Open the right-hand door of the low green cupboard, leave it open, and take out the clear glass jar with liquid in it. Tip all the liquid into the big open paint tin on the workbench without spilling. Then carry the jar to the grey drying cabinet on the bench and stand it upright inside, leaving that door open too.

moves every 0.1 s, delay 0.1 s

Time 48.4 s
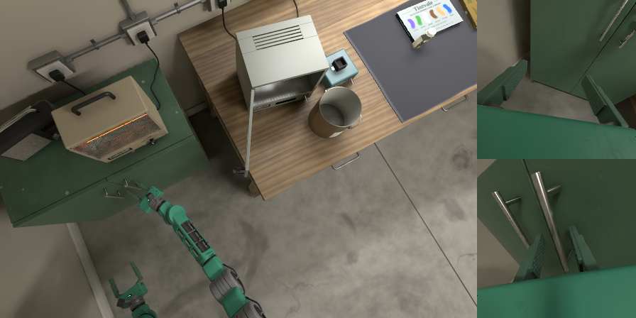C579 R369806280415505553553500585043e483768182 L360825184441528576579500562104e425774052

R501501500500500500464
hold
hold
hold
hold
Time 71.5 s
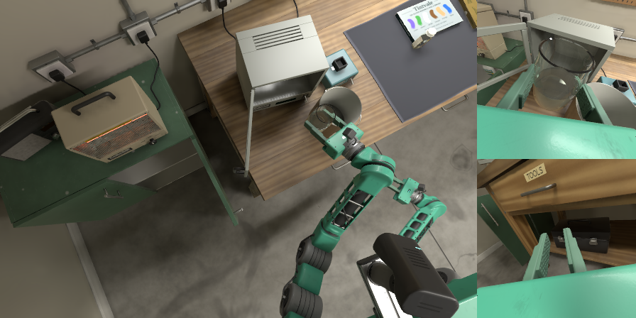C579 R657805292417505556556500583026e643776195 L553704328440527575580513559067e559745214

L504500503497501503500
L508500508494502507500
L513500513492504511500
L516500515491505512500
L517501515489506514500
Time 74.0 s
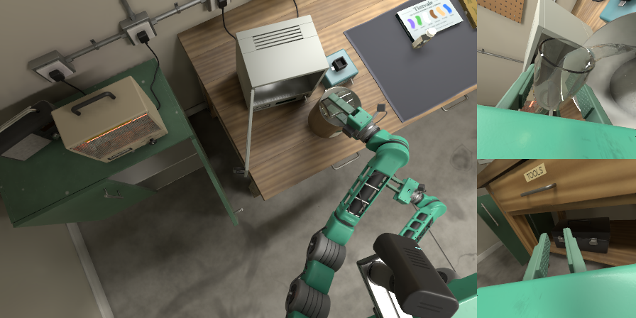C579 R657805292417505556556500583026e643776195 L567708343440528575526595485067e566730219

L501498502492504510500
L501498502492504511500
L501497502492504511500
L501496502491504511490
L501495502491504511500
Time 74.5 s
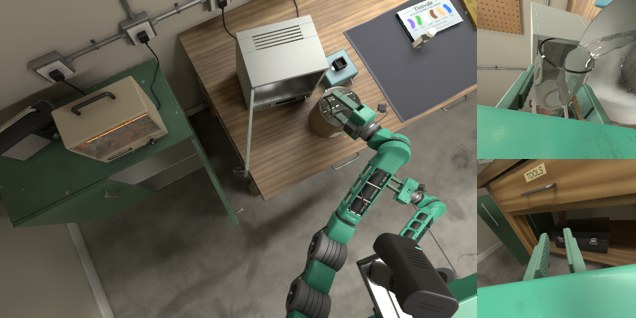C579 R657805292417505556556500583026e643776195 L568707344440528575506595470067e566728220

L501495502491504512500
L502496502491505512500
L502496502490505512500
L502496503490505512500
Re500499500 L503495504490505513500e502495504
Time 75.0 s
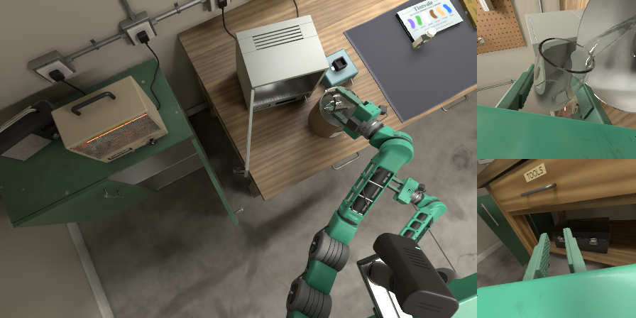C579 R657805292417505556556500583026e643776195 L569705345440528575483587454067e566725221

L504496504489505514500
L504496503489505514500
L504496502490505512500
L503496502492504510500
L502497502494503508500
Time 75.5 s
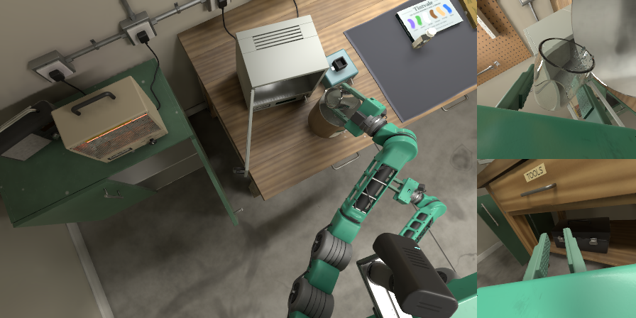C579 R657805292417505556556500583026e643776195 L571703347440528575460571442067e568722222

hold
hold
L500500500500500500500
hold
hold
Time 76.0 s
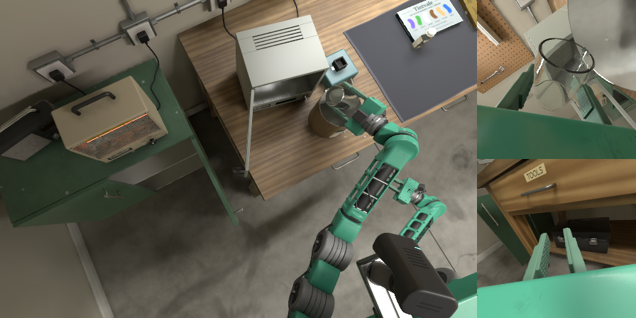C579 R657805292417505556556500583026e643776195 L571703347440528575457568441067e568721222

hold
hold
hold
hold
hold
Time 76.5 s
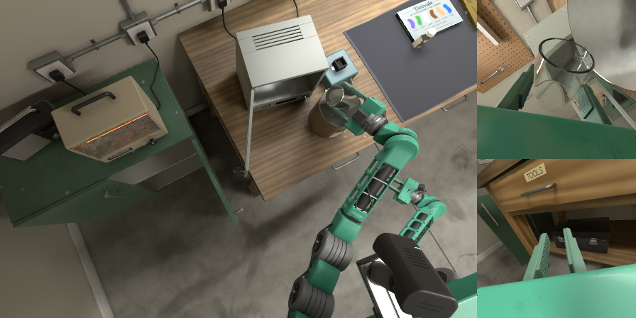C579 R657805292417505556556500583026e643776195 L571703347440528575457568441067e568721222

hold
hold
hold
hold
hold
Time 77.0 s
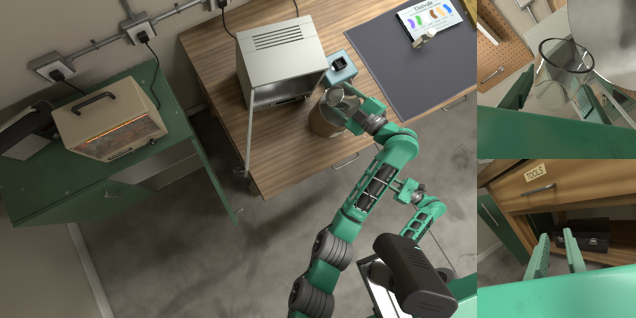C579 R657805292417505556556500583026e643776195 L571703347440528575457568441067e568721222

hold
hold
hold
hold
hold
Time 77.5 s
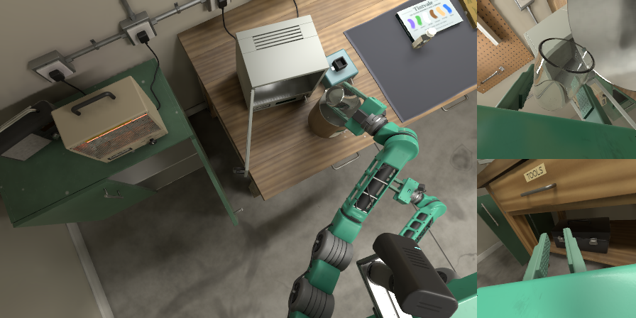C579 R657805292417505556556500583026e643776195 L571703347440528575457568441067e568721222

hold
hold
L499501499504498495500
L498502498509496489500
L496505496513494483500
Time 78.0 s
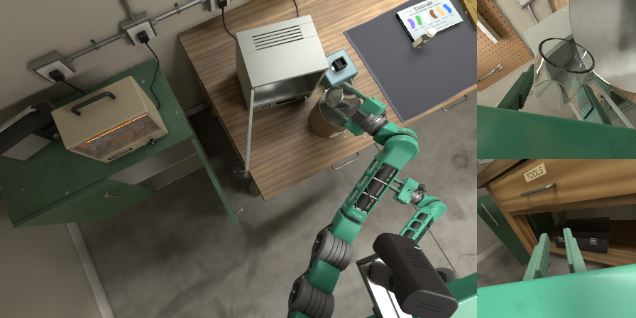C579 R657805292417505556556500583026e643776195 L571703347440528575464575444067e567722222

L495506495516492480500
L495506495518491478500
L496506495518491477500
L496506496518492477500
L496505496519492477500
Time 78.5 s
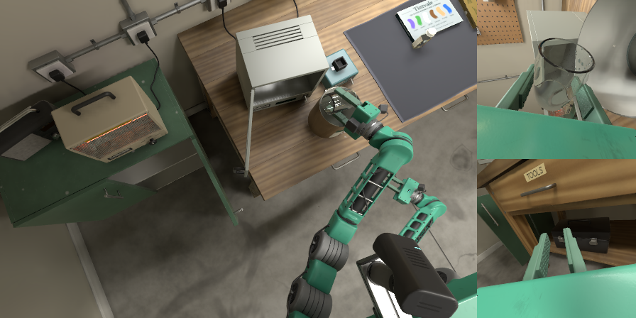C579 R657805292417505556556500583026e643776195 L568706344440528575504595468067e566728220

L497505496519491478500
L498504496518491478500
L499503496518492477500
L498501496518492477500
L497499496518491477500
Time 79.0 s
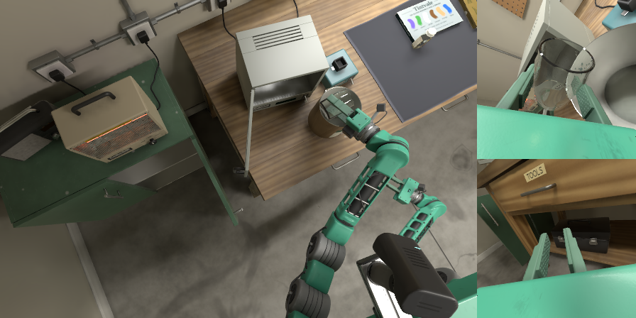C579 R657805292417505556556500583026e643776195 L567708342440528575545589503067e565732219

L496497496518491477500
L493495494518492477500
L488494493518493476500
L479491490518495476500
L470487488518497475500
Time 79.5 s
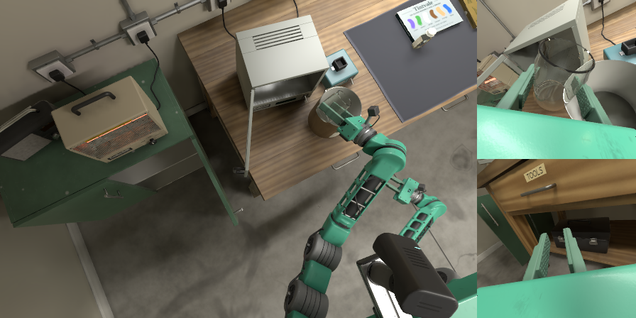C579 R658805292417505556556500583026e643776195 L562706339442528577575556535067e563737218

L464485486517498475500
L462486486516498475500
L463492488515500475500
L465501490514504478500
L472520496509510485500
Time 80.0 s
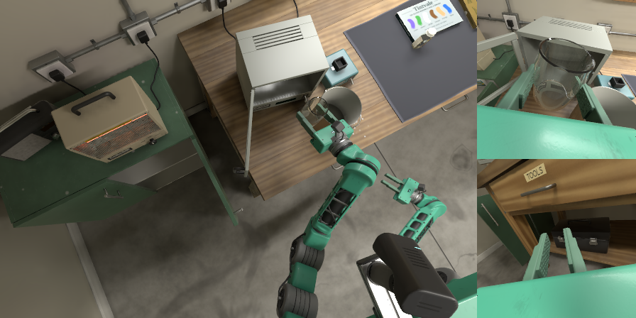C579 R658805292417505556556500583026e643776195 L543701332456529585589507544067e551749214

L482536501504515493500
L490539504501514498500
L495528503501510500500
L498514502500506500500
hold
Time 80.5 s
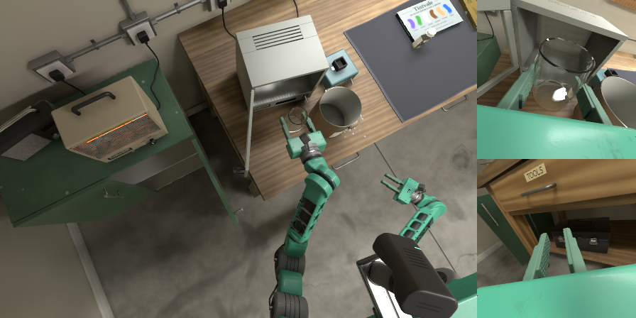C579 R657805292417505556556500583026e643776195 L538716333475528593597500526067e541761205

hold
hold
L497506512
L494511525
L490517537
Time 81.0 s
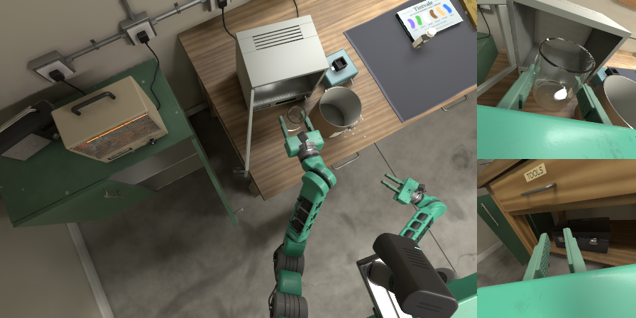C579 R657805292417505556556500583026e643776195 L537718338475528593597500526067e540760207

L489518542
L488520545
L488518545
L488516544
L488513543
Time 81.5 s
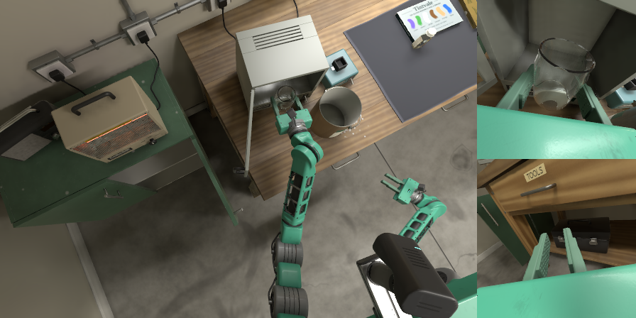C579 R657805292417505556556500583026e643776195 L531728360475528593597500526067e537751217

L489510540
L490507536
L493505531
L494503524
L496501514
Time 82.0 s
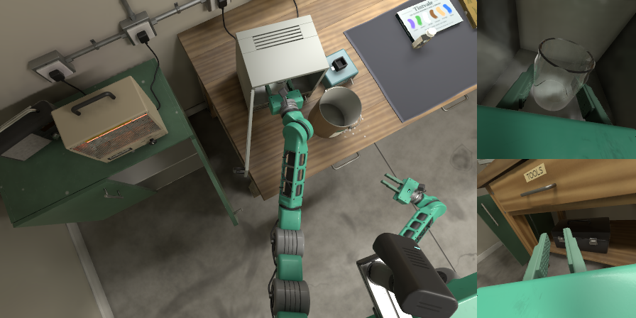C579 R657805292417505556556500583026e643776195 L526731378476528593597500526067e536735227

hold
hold
hold
hold
L500500500
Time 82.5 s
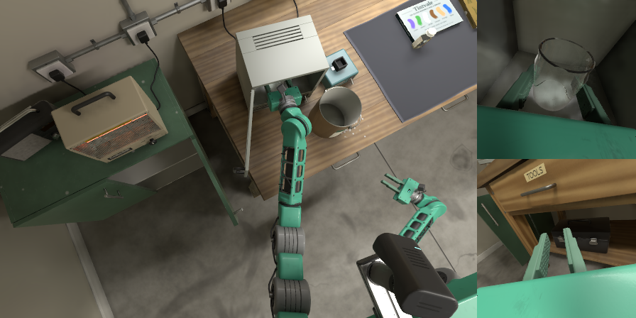C579 R657805292417505556556500583026e643776195 L526731379476528593597500525067e535734228

L500502500
L500504500
L500505500
L500504500
L500503500501500500500
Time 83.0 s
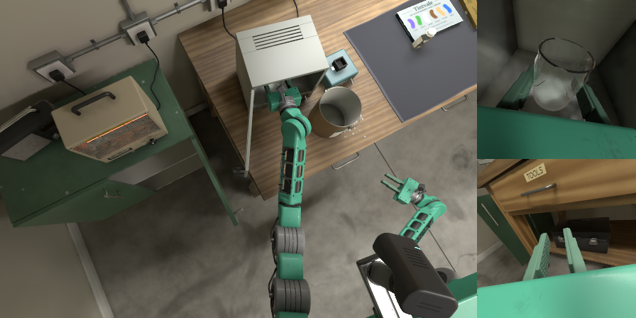C579 R657805292417505556556500583026e643776195 L526733379476528593597500525067e535734227

L500503500
L500500500
hold
hold
hold
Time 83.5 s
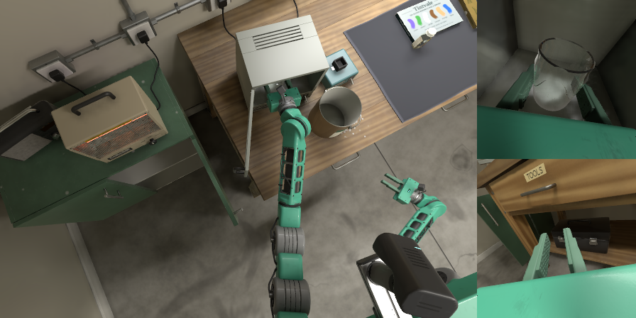C579 R657805292417505556556500583026e643776195 L526733379476527593597500525067e535735227

hold
hold
L500500500500500500522
hold
hold
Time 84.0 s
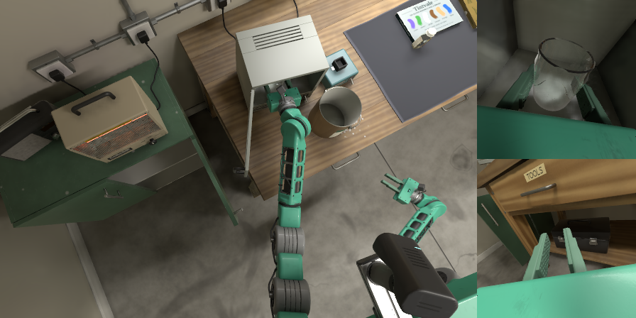C579 R657805292417505556556500583026e643776195 L526733379476528593597500525068e535735227

hold
hold
hold
hold
L502499493
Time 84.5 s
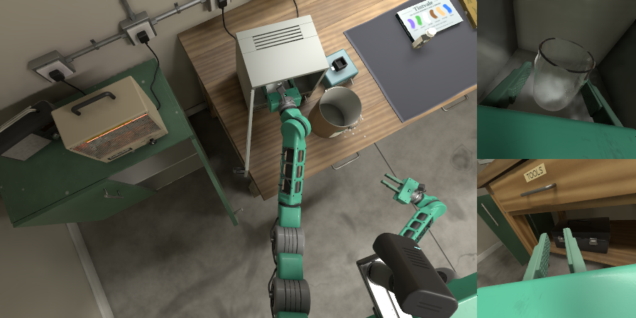C579 R657805292417505556556500583026e643776195 L526733379476527593597500525089e535735227

L505497482
L509496469
L511493458
L513488452
L513483451
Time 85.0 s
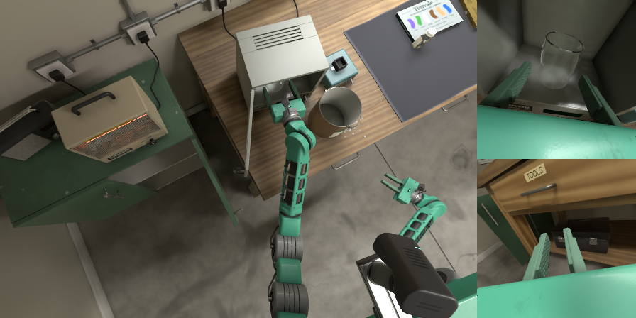C579 R657805292417505556556500583026e643776195 L530730362476527593597500525089e537750217

L513480454
L512479457
L510480463
L507485472
L504492484
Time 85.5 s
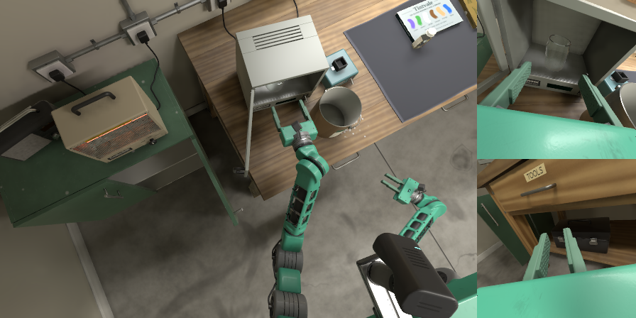C579 R657805292417505556556500583026e643776195 L535721342476527593597500525089e539759207

L502496493
hold
hold
hold
hold
